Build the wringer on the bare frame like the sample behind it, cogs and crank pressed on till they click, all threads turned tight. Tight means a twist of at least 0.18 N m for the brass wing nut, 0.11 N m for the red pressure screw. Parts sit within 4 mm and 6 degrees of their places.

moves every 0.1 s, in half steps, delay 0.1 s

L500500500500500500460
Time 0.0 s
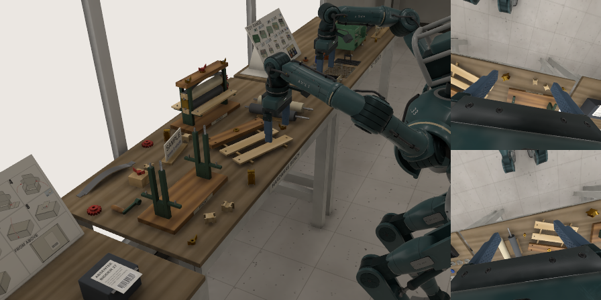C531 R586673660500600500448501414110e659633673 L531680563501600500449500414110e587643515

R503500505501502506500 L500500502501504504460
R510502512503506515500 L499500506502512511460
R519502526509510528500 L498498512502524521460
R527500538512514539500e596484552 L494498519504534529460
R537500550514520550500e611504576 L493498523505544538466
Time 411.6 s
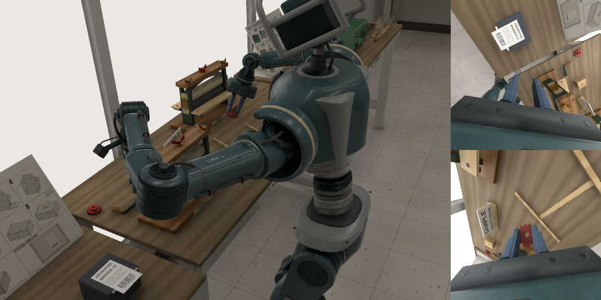C531 R506712669462592492592538502024e598647644 L431677501487599509470487594028e455626425

B504509443
B504508449
B503507456
B503505465
B502504473
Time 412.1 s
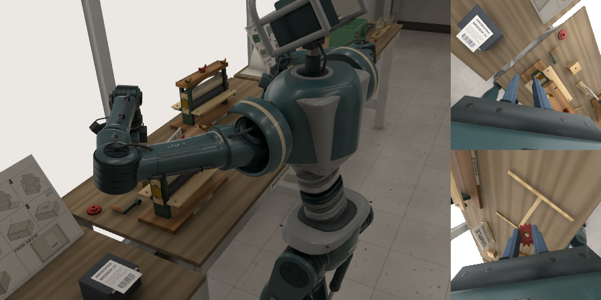C531 R533712674461592500591538483024e617647632 L426677524489599512489487599028e436626444

B501503483
B500502492
hold
hold
hold
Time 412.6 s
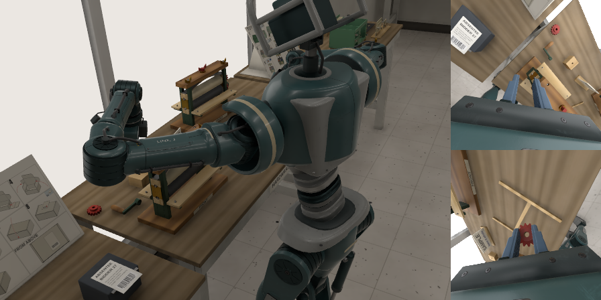C531 R539712674461592501590538479024e620647629 L426677528490599512493487599028e433626447

hold
R481504484493500503500
R458510465486500507500
R434516444479498512500
R418520430474498515500
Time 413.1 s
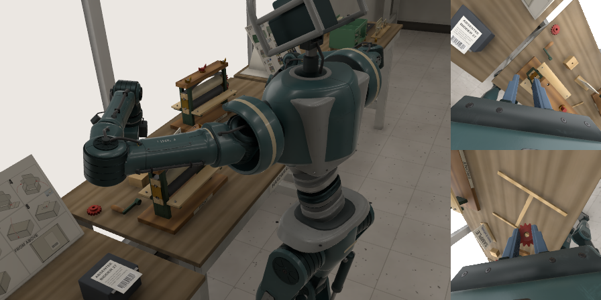C531 R531714667457590493588541476024e616650630 L426677528489599512493487599028e433626447

R410522422470498516500
R408522420468498518500
R408520422468496518500
R408520420468496516500
R408522420469496514500
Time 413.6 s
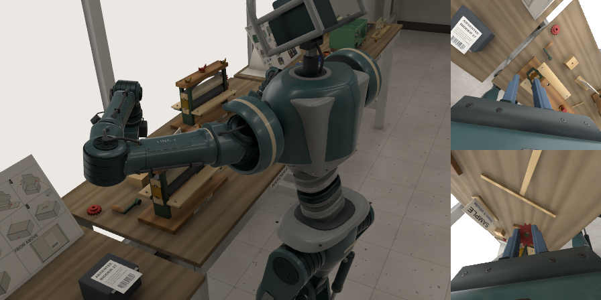C531 R506721645444576466582545465024e602660633 L426677529489599512493487599028e433626447

R410520422469496514500
R411518425469496514500
R417518428471496512500
R438512444478498510500
R459508463486498507500
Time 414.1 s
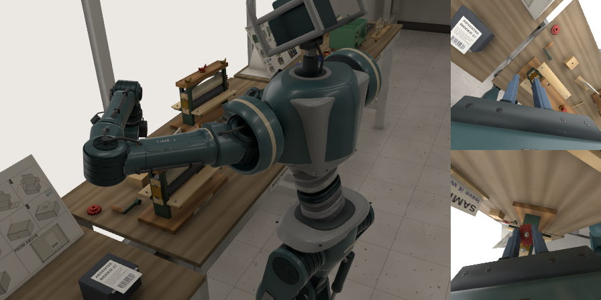C531 R483726626438556445578543456024e584673629 L426677528490599512493487599028e433626447

R477504481493500505500
R488502489496500501500
hold
hold
hold
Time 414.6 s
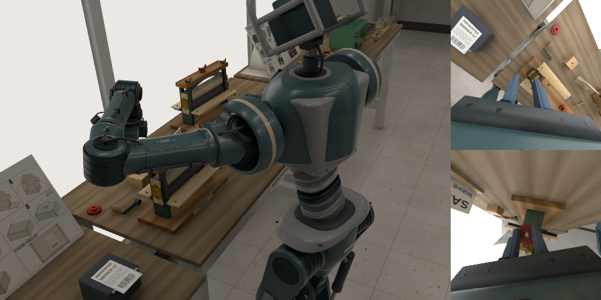C531 R480726623437553443578543454024e581675628 L426677529490599512493487599028e433626447

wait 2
R494500491 L501506504500490498497
R488500481498500502500 L504516509499478496500
R486500481 L505526513498466491500
R489500483 L509534518498454489500
R493500486 L510542522497440487500
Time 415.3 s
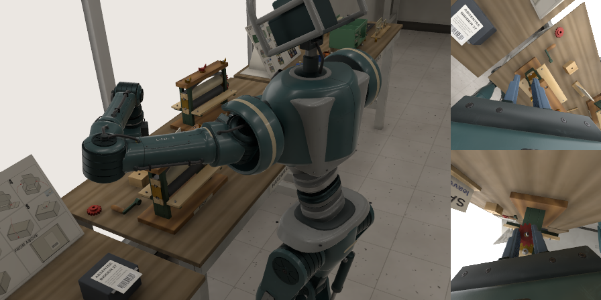C531 R478726619437552443578543454024e580676628 L427681531492599509473489596025e431625452

R493498486 L513548527497430487500
R492498488 L513548527494430489500e484492548
R494498491 L512546523494436489500e488490551
L508536520495448493500e490498539
L507528516497460495500e492504527
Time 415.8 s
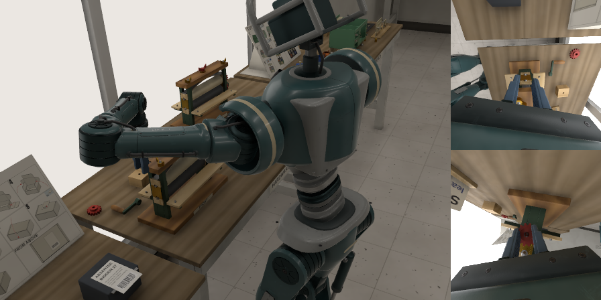C531 R476727617437552443578543454024e579676627 L430694537500600501422499563025e427623464

L507524514498476498500e495502525
L509522514498490498500
L508516512
L505508507
L502504502
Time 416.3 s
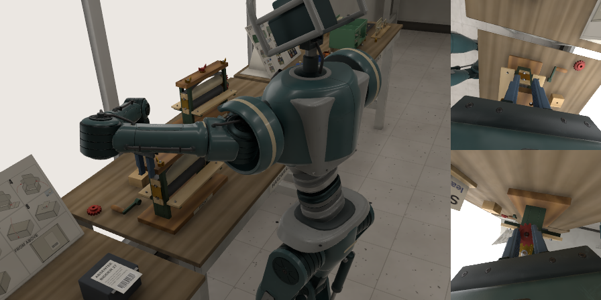C531 R476727617437552443578543454024e579676627 L432699541502600499414502550025e426624470

hold
hold
hold
R496498491 L502500500
R489498483 L504500503
R488498479 L503500505
